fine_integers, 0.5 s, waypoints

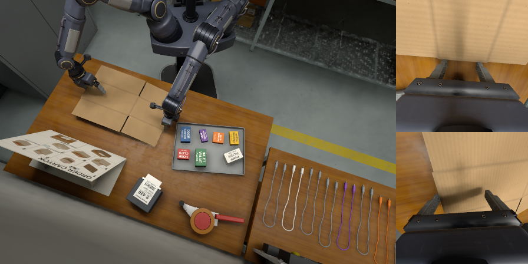R 321 -552 869, 11 20 -97, 48 85 23, 110. L 526 -191 813, -6 -10 -99, -87 49 0, 70. Base. Camera 978 -177 1937, -31 11 -94, 15 99 6
32086,-55164,86897,7859,29594,3385,11000,52649,-19101,81317,15373,-26234,887,6989,0,0,0

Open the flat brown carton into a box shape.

33781,-52178,93593,7809,29545,3683,11000,52580,-19156,81264,15269,-26073,1047,7000,11,10,2
